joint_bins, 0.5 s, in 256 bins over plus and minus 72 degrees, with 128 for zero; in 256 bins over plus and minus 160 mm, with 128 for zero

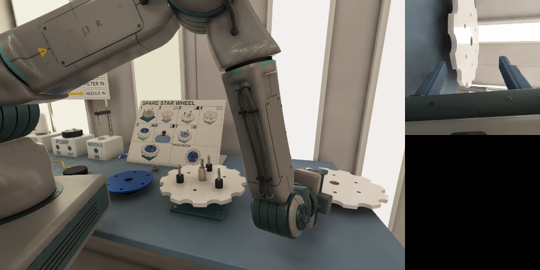R joints 95 60 -1 106 132 70 -80, 156 -631 927, 63 -75 -21, 14 -15 98, 78. Torso joints 600. Base. Camera -269 -328 1172, 97 -5 -23, -6 -100 -2

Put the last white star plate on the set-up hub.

123 133 130 115 132 120 132 181 128 128 128 128
